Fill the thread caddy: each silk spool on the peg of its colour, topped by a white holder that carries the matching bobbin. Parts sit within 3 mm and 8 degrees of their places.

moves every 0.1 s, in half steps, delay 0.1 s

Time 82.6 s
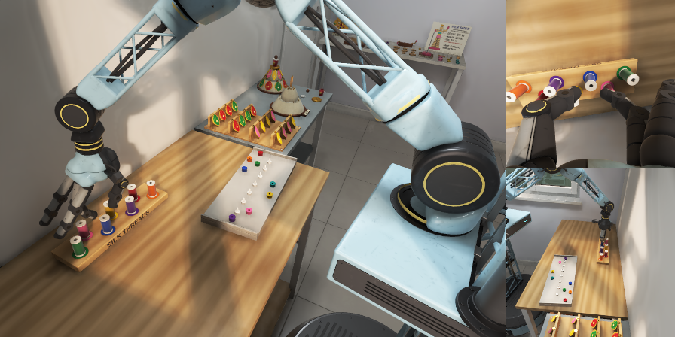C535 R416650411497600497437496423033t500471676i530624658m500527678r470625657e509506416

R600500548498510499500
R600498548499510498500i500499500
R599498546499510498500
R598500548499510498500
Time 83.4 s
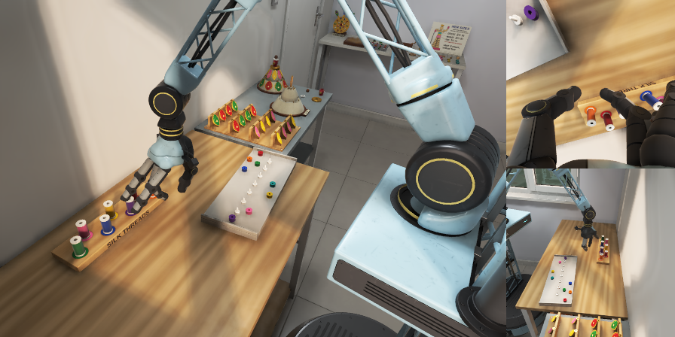C535 R458650431495600496426494433033t500471676i530625656m500527678r470625657e533489426

R598500548500510500500
R599500546500510500500
R600500548500510500500
R598502548499508498500
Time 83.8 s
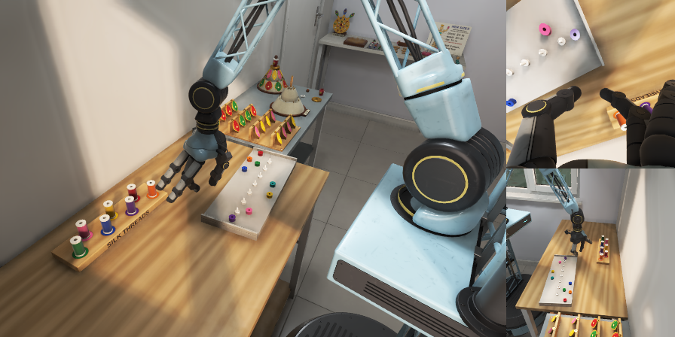C535 R479650442494600496421493439033t500471676i530623658m500527678r470625657e546483430

R598506548499510498500
R595520545500510500500
R585540539500508500500
R567548532499506498500
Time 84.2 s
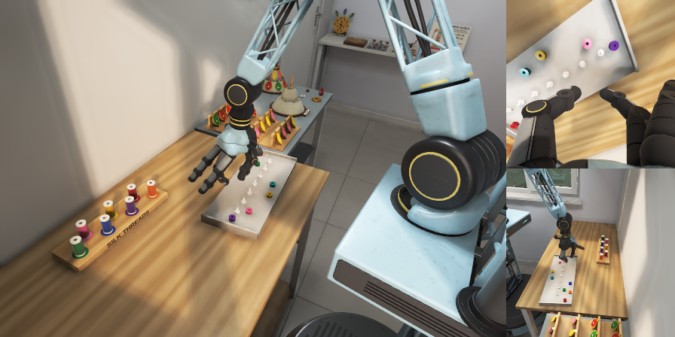C535 R500653451494600496417493444033t500471676i530623658m500527678r470625657e555482436

R545544523499504498500
R524528512500504500500i500502498
R511512503
hold
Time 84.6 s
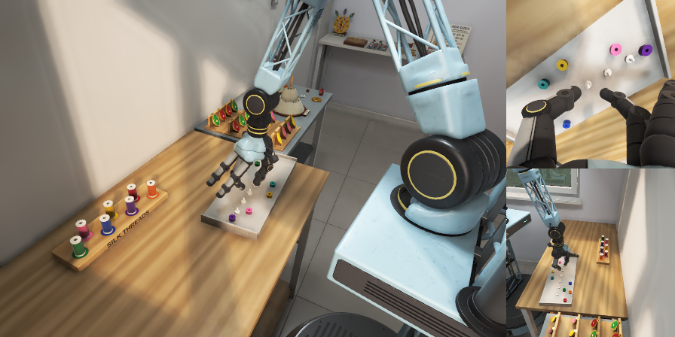C535 R508661456494600496416492447033t500471676i530623658m500527678r470625657e555486441

hold
hold
R498508501t500503500i500502498m500497500
R498516501t500505500m500495500
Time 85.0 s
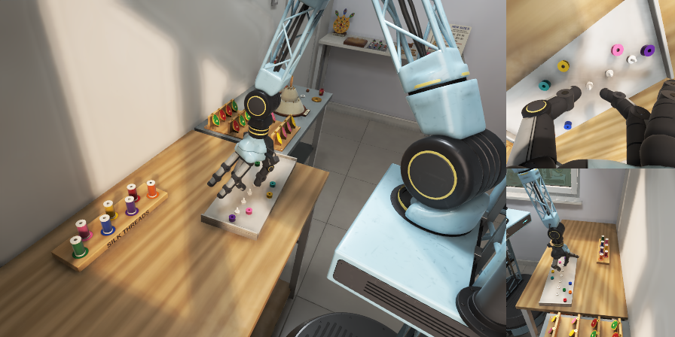C535 R508661456494600496416493447033t500471676i530623659m500527678r470625657e554486441

R500520500m500495500
R500520500t500505500m500495500
R500516500t500505500m500495500
R500510500t500501499m500497499
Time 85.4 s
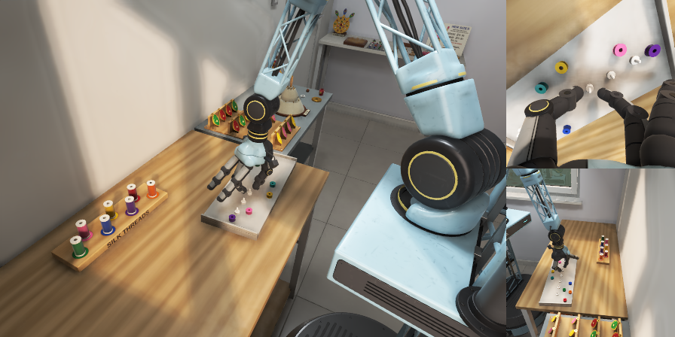C535 R508665456494600496416493447022t500476676i530622659m500521678r470625657e551489443

Rt500505498i500500499m500492497r500498502
Rt500502500i500503497m500499500r500499500
Rt500503500i500502498m500496499r500499501
Rt500505499i500500499m500492498r500496503
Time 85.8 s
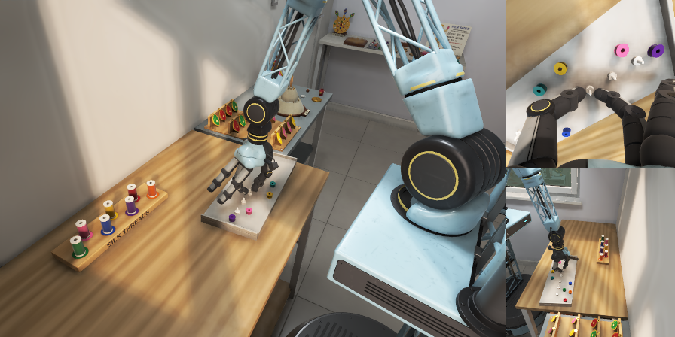C535 R508666456494600496416493447014t500480675i530620661m500516677r470623659e551489443

R500500500t500499501i500505496m500501501r500503497
Rt500502501m500500502
Rt500502501m500500502
Rt500504501m500497501
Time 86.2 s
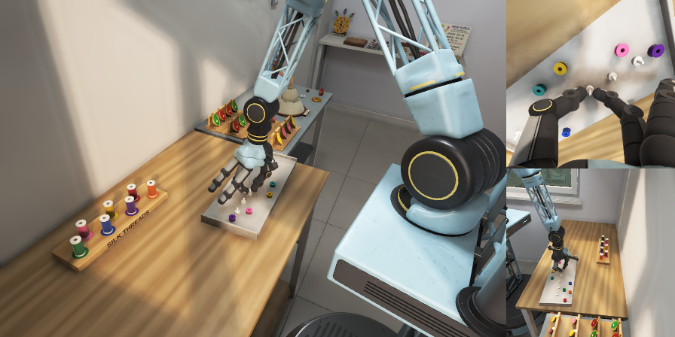C535 R508666456494600496416493447010t500481676i530622660m500515678r470624658e551489443

Rt500504500m500495500
Rt500505500m500495500
Rt500502500m500498500
Rt500503498i500501499m500494497r500499501
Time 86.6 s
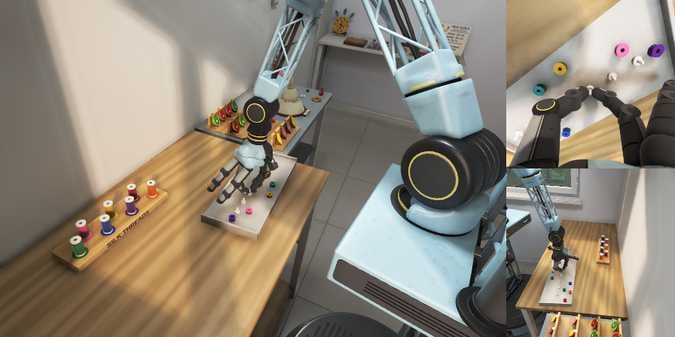C535 R508666456494600496416493447003t500485676i530623659m500511679r470625657e551489443

R500498500t500504498i500498502m500492496r500494505
R500488500t500506498i500496503m500491496r500493506
R500472500t500507498i500495504m500491497r500492506
R498446499t500508497i500495504m500490496r500492506
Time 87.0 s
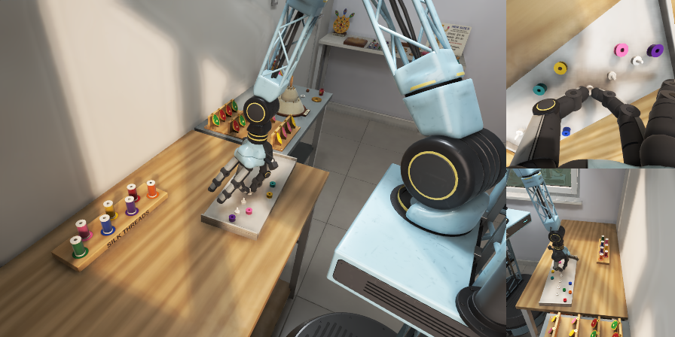C535 R508664456494600496416493447001t500485676i530618662m500510678r470619661e553487442

R492426500i500497502m500488495r500492506
R474420497t500508497i500498501m500487495r500492505
R453430494t500509497i500498501m500486494r500492505
R424456494t500509496i500499500m500485493r500492505
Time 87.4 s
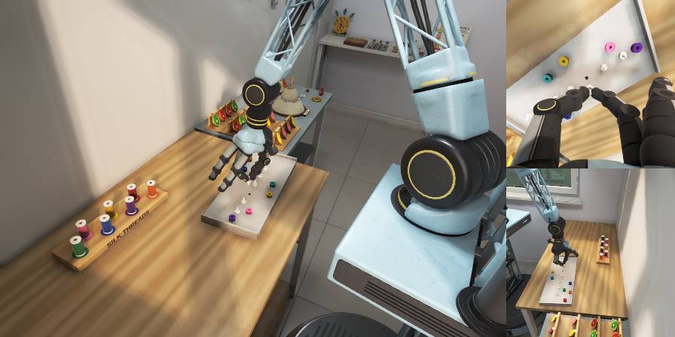C535 R505649455494600497416493447000t500486676i530609670m500510678r470609668e560479434

R402478491i500501499r500492505
R392494490r500492505
R389498488t500509496i500504497r500493504
R391500488
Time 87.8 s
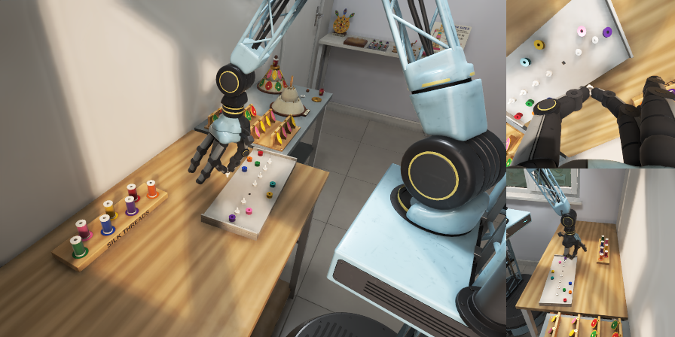C535 R484645453494600496416493447000t500486676i530604673m500510678r470600674e550483433

R389500488
R389500488
R389500488
R392500490
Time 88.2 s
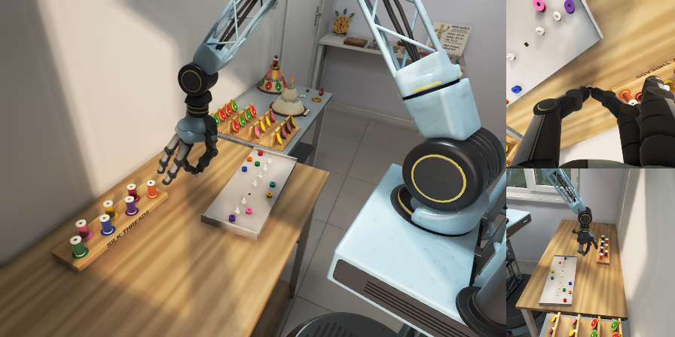C535 R460645450495600496416493447000t500486676i530602674m500510678r470597676e536490433

R392502490
R402506489
R415512492
R441516495
